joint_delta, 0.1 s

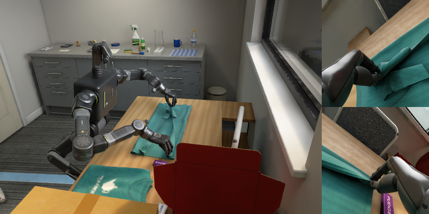R joints 67 62 -72 122 -163 61 -107, 549 -246 41, 37 0 -93, 93 0 37, 0, tips 15 38 125, 22 51 126, 8 51 126, -13 47 122, -28 49 109. L joints 59 69 -54 133 40 -75 62, 466 260 65, 14 0 -99, -99 0 -14, 0, tips 16 -38 125, 22 -51 126, 4 -47 125, -13 -47 122, -28 -49 109. Torso joints 191. Base. Camera 806 -1338 879, -23 86 -45, 97 24 -4

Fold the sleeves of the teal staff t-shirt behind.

R414481595504492518458501t505541477i497474487m496487493r500500500l500501500 L484506492504496507507500t505457476i496526487m502511494l500499500 B500500500
